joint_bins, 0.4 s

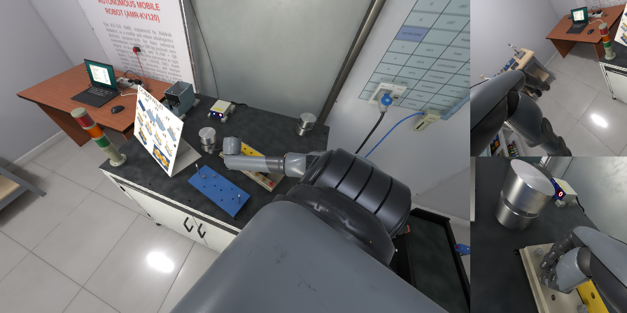R joints 5 50 -33 82 5 -54 86, 530 -469 36, 2 -2 -100, 70 -72 3, 5, tips 16 35 124, 24 54 125, 6 58 124, -13 40 64. L joints -1 93 49 120 98 -98 32, 428 392 634, 0 0 -100, -100 0 0, 96, tips 17 13 122, 29 -106 123, 6 -107 125, -18 -107 121. Torso joints 885. Base. Head -47 51. Camera 101 -55 755, 43 -46 -78, -73 -68 0

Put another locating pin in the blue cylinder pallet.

121 137 136 157 133 108 126 0 127 127 128 128 127 128 128 128 128 128 128 125 128 127 129 128 128 127 127 255 128 128 128 128 128 128 128 128 128 128 128 128 128 128 128 128 128 128
